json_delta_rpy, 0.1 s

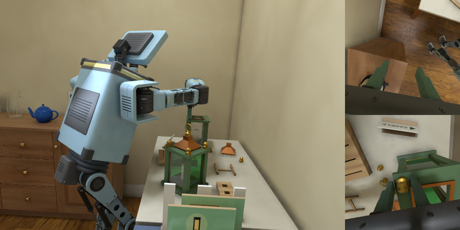R 579 -75 219, 0 -1 -100, 68 73 -1, 33. L 469 401 390, 0 0 -100, -70 -72 0, 55. Base. Camera -669 -1147 622, 69 68 -24, 71 -70 5

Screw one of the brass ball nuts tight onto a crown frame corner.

{"right": {"rotation": {"roll": 0.0, "pitch": 0.0, "yaw": -6.7}, "grip": 0.18}}
